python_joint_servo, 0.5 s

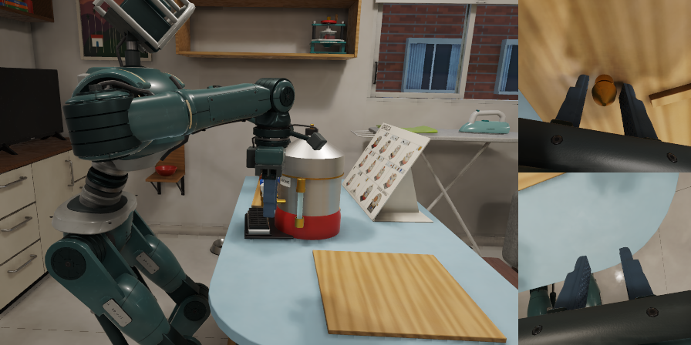R joints 99 77 -90 119 -84 96 -129, 370 -342 190, 0 -1 -100, -15 -99 1, 34. L joints 92 65 -113 89 91 -69 -104, 463 407 32, 0 0 -100, 79 -62 0, 36. Torso joints 335. Base. Camera 325 -1038 428, 3 97 -24, 100 -3 2
right.servo_j([1.726, 1.348, -1.578, 2.083, -1.474, 1.684, -2.248])
right.gripper.move(0.034)
left.servo_j([1.610, 1.129, -1.976, 1.553, 1.596, -1.203, -1.823])
left.gripper.move(0.036)
torso.move(0.335)
base.move(0.000, 0.000, 0.000)

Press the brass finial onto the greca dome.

right.servo_j([1.726, 1.348, -1.577, 2.082, -1.474, 1.685, -2.248])
left.servo_j([1.595, 1.124, -1.977, 1.544, 1.594, -1.188, -1.825])
left.gripper.move(0.015)
